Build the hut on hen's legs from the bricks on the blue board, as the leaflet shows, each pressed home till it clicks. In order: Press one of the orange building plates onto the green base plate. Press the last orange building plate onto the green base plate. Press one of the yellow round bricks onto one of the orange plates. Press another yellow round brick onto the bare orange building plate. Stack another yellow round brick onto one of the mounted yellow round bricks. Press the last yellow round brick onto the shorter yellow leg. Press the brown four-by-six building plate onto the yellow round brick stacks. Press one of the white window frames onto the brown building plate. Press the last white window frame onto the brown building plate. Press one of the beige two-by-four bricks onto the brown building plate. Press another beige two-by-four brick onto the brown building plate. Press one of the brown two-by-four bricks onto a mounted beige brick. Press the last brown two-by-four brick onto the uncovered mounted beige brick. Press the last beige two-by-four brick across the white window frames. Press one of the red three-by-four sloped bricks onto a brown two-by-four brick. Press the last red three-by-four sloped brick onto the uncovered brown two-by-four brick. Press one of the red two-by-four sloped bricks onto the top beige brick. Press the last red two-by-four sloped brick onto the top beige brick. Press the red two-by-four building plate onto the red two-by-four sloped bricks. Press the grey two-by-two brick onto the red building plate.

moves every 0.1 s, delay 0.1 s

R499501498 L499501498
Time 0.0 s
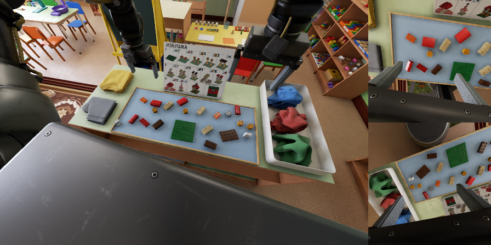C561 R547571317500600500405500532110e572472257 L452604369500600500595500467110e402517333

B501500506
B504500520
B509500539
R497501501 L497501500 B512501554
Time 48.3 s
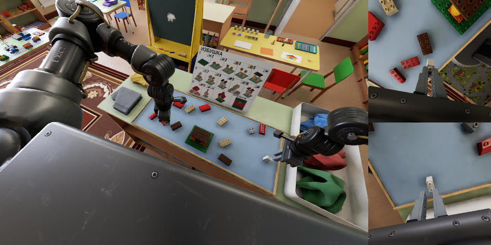C561 R606653283500600500551500586014e648553249 L480643326499600500497500400009e427547347

R499501499 L557494472500521499500
L556496472500521500500
L555498473500520500500
L547502476500518500500e550502487
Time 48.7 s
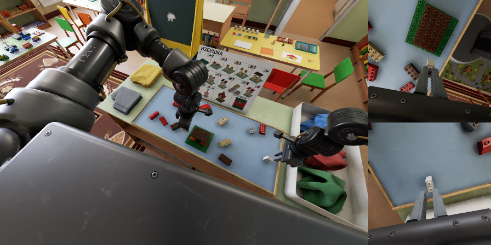C561 R606653283500600500551500586014e648554249 L505640315499600500467500406009e456545346

L534505483500513499500
L519507490500508499500
L507506495
L500504499
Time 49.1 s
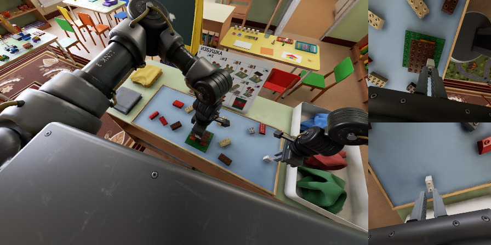C561 R606653283500600500551500586014e648554249 L517642309499600500451500413009e473546341

hold
hold
hold
hold
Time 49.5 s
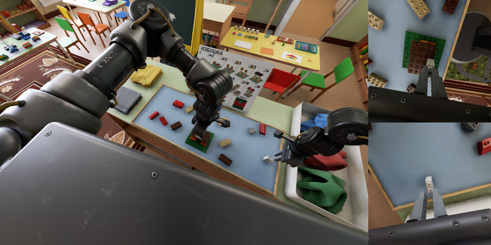C561 R606653283500600500551500586014e648554249 L518642309500600500451500413009e474547341

hold
R498500500 L498501499
R497500500 L497501499
hold
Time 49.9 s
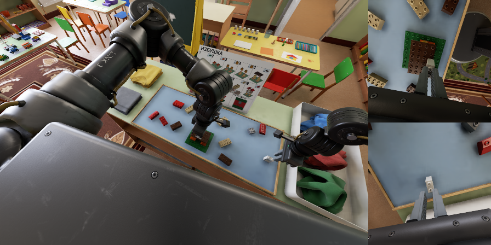C561 R606653283500600500552500586014e648554249 L518642309500600500451500413009e474547341

hold
hold
L501502499
L502504499
L501505498
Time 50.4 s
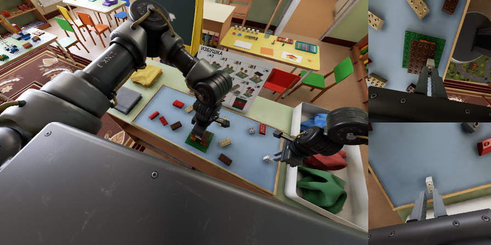C561 R606653283500600500551500586014e648554249 L518643309500600500451500413009e474547341

L499505498
L499506499
L499505499
L499503500500498500500
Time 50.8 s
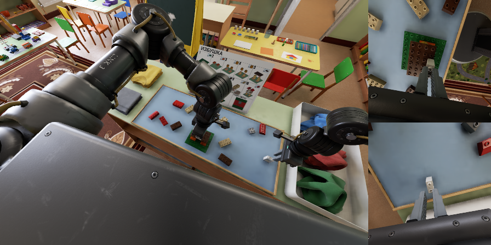C561 R606653283500600500551500586014e648554249 L518645309500600500451500413009e475549341

L499501501
L500501499500501500500
L500500497501504500500
L499500497501502499500
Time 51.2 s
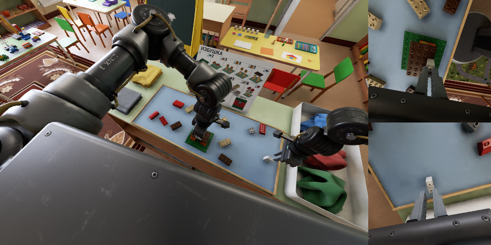C561 R606653283500600500552500586014e648554249 L518645309499600500451499413009e475549341

L497501498500499499500
L497504499
L498506500
L498506500
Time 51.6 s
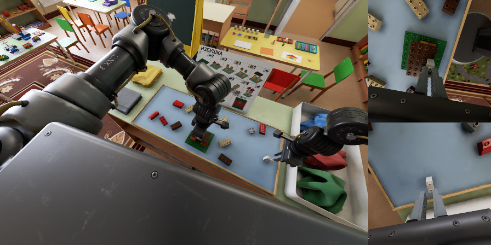C561 R606653283500600500551500586014e648554249 L518646309501600500451500413009e474550341

L498504500500499501500
hold
hold
R498511501 L498503499
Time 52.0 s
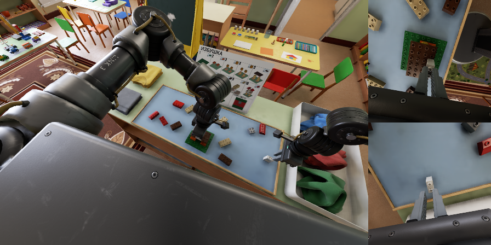C561 R606653284500600500552500586014e648554250 L518646309500600500451500413009e474550341

R498521502 L499502499
R499519501
R499510500500501500500 L499501499500500500512
R499504499
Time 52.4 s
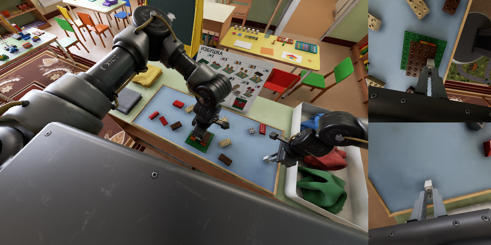C561 R606659284500600500552500586014e647558251 L518646309500600500452500413009e475550341

R499502499500500500496 L499500498
R499502500 L499498498
R499503500 L499496499500500500540
R499503499 L498491500500500500540
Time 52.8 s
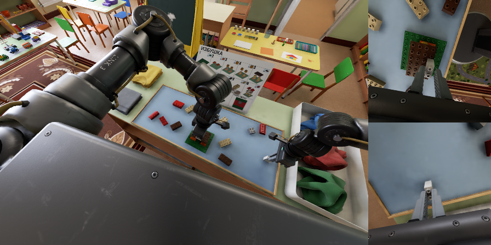C561 R606660284500600500552500585010e647559251 L518645309500600500452500412028e475550341

R499503499500500499490 L498488503500501500528
L496490514500503500500
R499503499500500500500 L493496527500505500500
R499502499 L490502541500508500500e473496509
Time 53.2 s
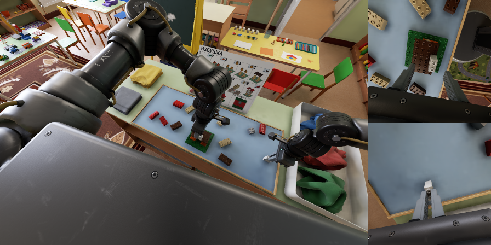C561 R606660284500600500552500585008e647559252 L518641312500600500450500413061e472546342

R499500500 L488506551500510500500e471498509
R498494500 L487509555500511500500e473501508
R495487501 L486513556500511500500
R485482505 L485514556501511500500
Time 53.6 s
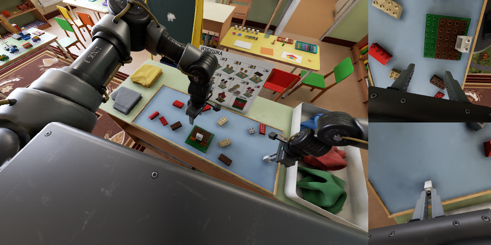C561 R605659284500600500552500585008e647558251 L513644334500600499437499422063e461545345

R472481510 L485515556501511500500
R459481517e474488545 L486515555500511500500
R450483521e465488553 L486515554500511500500
R445485523 L489514546501509499500
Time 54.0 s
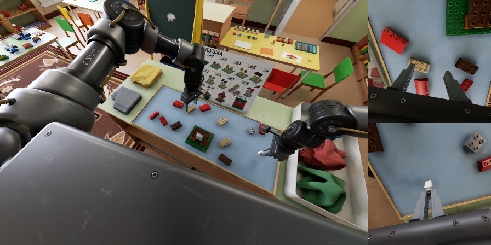C561 R593651290500600500552500585008e642554261 L507650358499600499426499433063e455548347

R445487522500499500500 L492511533501507499500
R444488522 L495507518
R445489521 L498503506501502500500
R445490522
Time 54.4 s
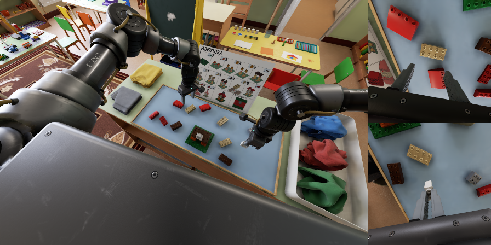C561 R570645300500600500551500586008e624549282 L504653371500600499420500440063e455551346

R445491523e452495532 L499501499
R445492523500499500500e448494529
R445493522e448495525
R446495522e446490521
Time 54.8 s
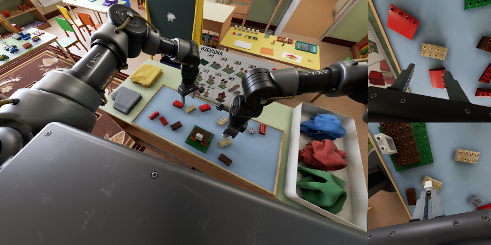C561 R547641310501600499551500586008e603547296 L504654371500600500420500440063e455551346

R448497521e449490516
R456501518
R467505513
R480506508
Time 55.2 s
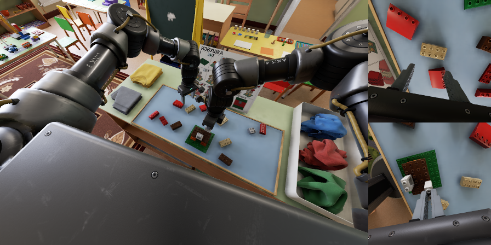C561 R528640318501600499550500586008e581543303 L504653371500600500420500440063e456551347

R491507502
L500500498
hold
hold
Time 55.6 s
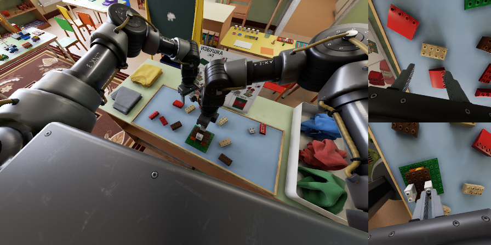C561 R524642320500600500551500586008e575545305 L504653371500600500420500440063e455551346

hold
R500501499500499500500
hold
R500503498
R500506497500501500500
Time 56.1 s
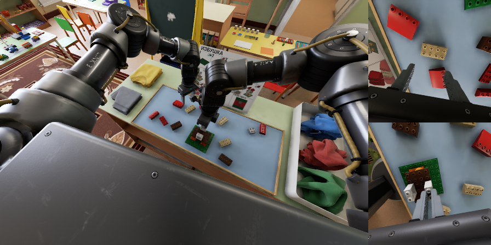C561 R524642320500600500550500587008e576545305 L504653371500600500420500440063e455551346

R500508497
R500507498
R499505499500499500500
R499502501500498500500
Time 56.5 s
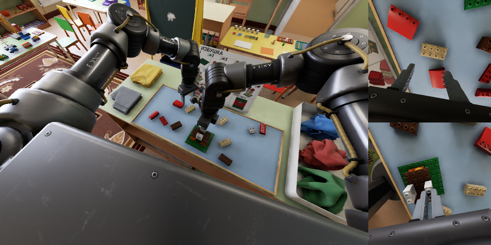C561 R524645319500600500550500586008e576547305 L504653371500600500420500440063e455551346

R500501500501499500500
R501501498501503500500
R500501497500504500500
R498501497500501500500
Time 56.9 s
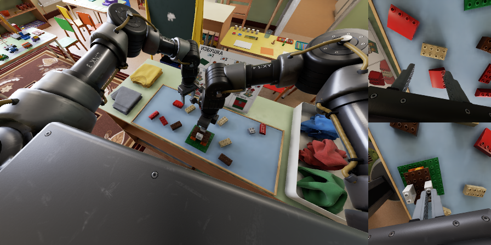C561 R524645320500600500550500586008e576547305 L504653371500600500420500440063e455551346

R498502497500498500500
R499505498
R500507498
hold
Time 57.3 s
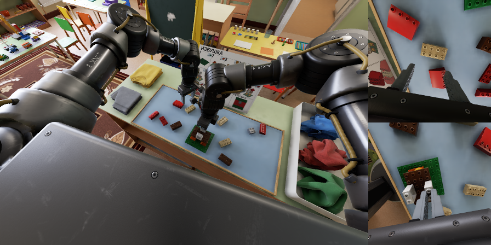C561 R524645320500600501550499586008e576548305 L504653371500600500420500440063e455551347

hold
R500503499
R500502499
hold
R500501499500500500512
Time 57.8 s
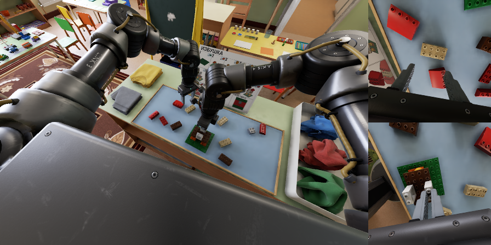C561 R524645320500600500550500586008e576548305 L504653371500600500420500440063e455551347

hold
R500500499
R499498499
R499496499
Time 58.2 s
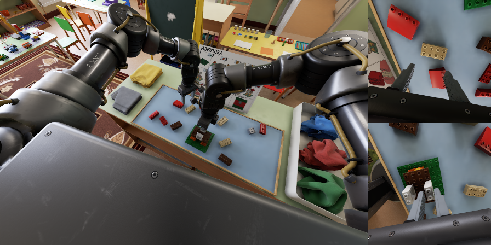C561 R524645320500600500550500587020e576548305 L504653371500600500420500440063e455551346

R500492499500501499500
R503488501
R512489507500504500500
R523495514500508500540
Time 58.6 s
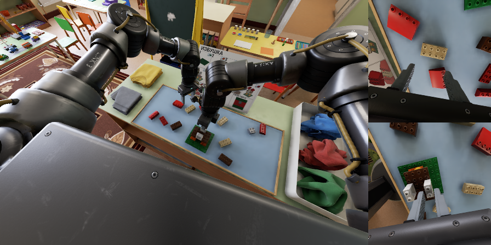C561 R525642320501600500551500586020e576545304 L504653371500600500420500440063e455551346

R536506522500511500540
R544516527500514500539
R547525530500516500500
R547529530500515500500
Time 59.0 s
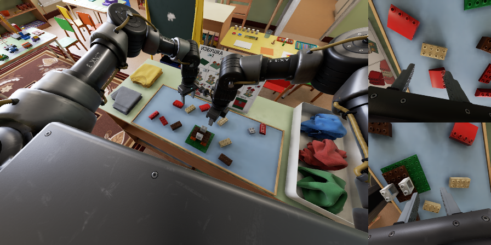C561 R538643329500600500563500577052e586547303 L504653371500600500420500440063e455551347

R540529525501512500500
R530526518501510500500
R517518510
R506509503501502500500
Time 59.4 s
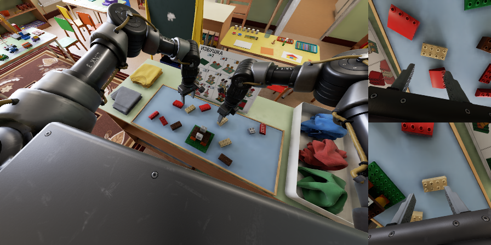C561 R555655340500600499577501564062e592555301 L504653371500600500420500440063e455551346

R500503500
hold
R499500498500500499500
hold
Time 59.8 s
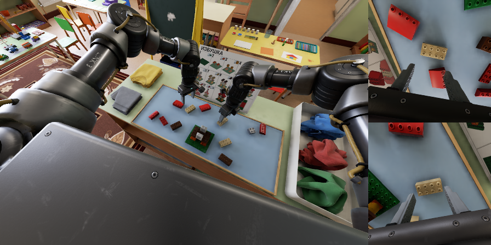C561 R557657341500600500578500563062e593557301 L504653371500600500420500440063e455551347

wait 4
R500501498
hold
hold
R500500498
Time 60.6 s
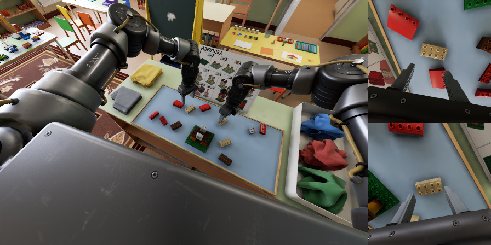C561 R557657341500600500578500563062e593557301 L504653371500600500420500440063e455551346

hold
R499506499
R499516499500501500500
R499520498
R499514499
R499507498
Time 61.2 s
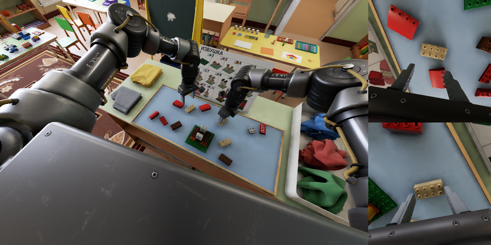C561 R557662341500600500578500562062e592561301 L504653371500600500420500440063e455551347

hold
R499501498500500500495
R499502499
R500503499
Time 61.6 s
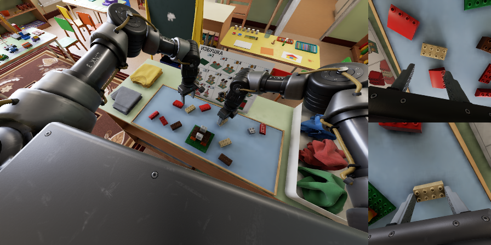C561 R557664341500600500578500562062e591562301 L504653371500600500420500440063e455551347

R500503498
R500503498500500500490
R500503498500500500490
R500503498500500500490
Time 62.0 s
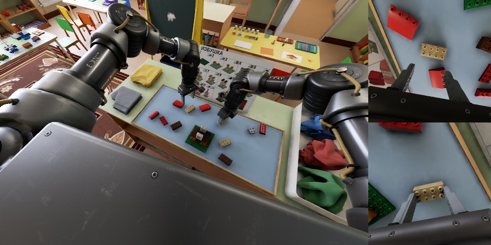C561 R557665341500600500578500562057e591562301 L504653371500600500420500440063e455551347

hold
R500502498
R500501498
R499496498
R499488497
R495478493500498500500
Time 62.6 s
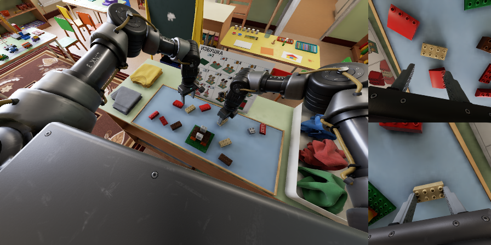C561 R556663341500600500578500562056e591562301 L504653371500600500420500440063e455551346

R488470485500496500500e500478501
R480463477500493500500
R474460470500490500500
R470461465499488500500
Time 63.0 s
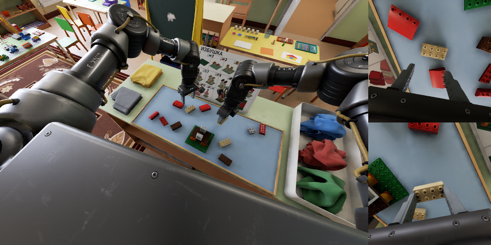C561 R551651335500600501574500568056e593553300 L504654371500600500420500440063e455551346

R468464464499488500500
R467470464499488500500
R468479463499488499500
R470489466499489499500
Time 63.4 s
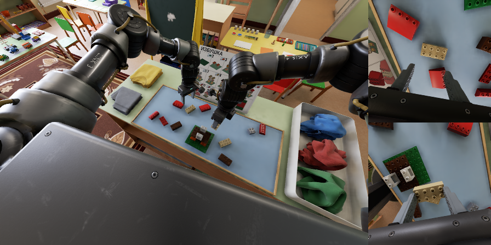C561 R538636320500600500561500580056e591542301 L504654371500600500420500440063e455551347

R475500472500491500500
R482514480500493501500
R491529489
R496532495500499500500
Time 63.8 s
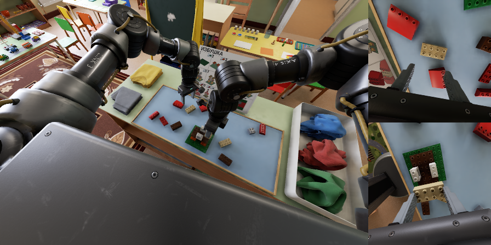C561 R529638310500600500551500586056e584542303 L504654371500600500420500440063e456551347

R499525498
R500514498
R499506498
hold
